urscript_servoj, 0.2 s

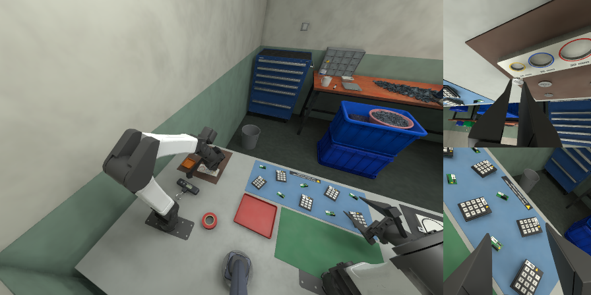R joints -57 -10 142 46 28 55, 295 -358 121, 75 46 -47, 66 -53 53, 75. L joints 12 -7 133 25 75 -29, 356 213 38, 40 -35 -84, 69 72 3, 15. Camera -82 26 647, 68 23 -69, 32 -95 0
servoj([-1.0017, -0.1763, 2.4771, 0.8070, 0.4911, 0.9621]) # right
rq_move(0) # right
servoj([0.2057, -0.1162, 2.3133, 0.4399, 1.3031, -0.4976]) # left
rq_move(203) # left

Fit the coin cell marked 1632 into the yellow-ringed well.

servoj([0.2057, -0.1162, 2.3134, 0.4380, 1.3035, -0.4937]) # left
rq_move(209) # left
